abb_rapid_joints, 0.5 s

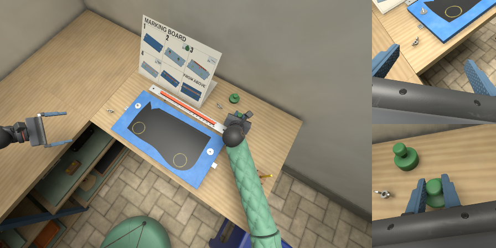R joints 74 18 -78 75 -147 53 52, 1064 63 40, 78 22 -59, 27 -96 0, 25. L joints 40 128 -68 136 17 9 -131, 467 579 145, 78 -32 -53, -55 -75 -36, 110. Torso joints 542. Camera 647 24 820, 24 25 -94, 67 -74 -2
T_ROB_R: MoveAbsJ [74.1,17.7,-77.7,74.5,-146.7,53.1,52.5], vmax, fine, tool0;
T_ROB_R: g_MoveTo 25.4;
T_ROB_L: MoveAbsJ [40.4,128.3,-68.2,135.9,16.8,9.1,-130.8], vmax, fine, tool0;
T_ROB_L: g_MoveTo 110.0;
Set_torso [541.6];

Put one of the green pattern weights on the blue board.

T_ROB_R: MoveAbsJ [74.8,17.8,-77.3,75.1,-146.1,54.0,52.1], vmax, fine, tool0;
T_ROB_R: g_MoveTo 1.3;
T_ROB_L: MoveAbsJ [40.4,128.3,-68.2,135.9,16.8,9.2,-130.9], vmax, fine, tool0;
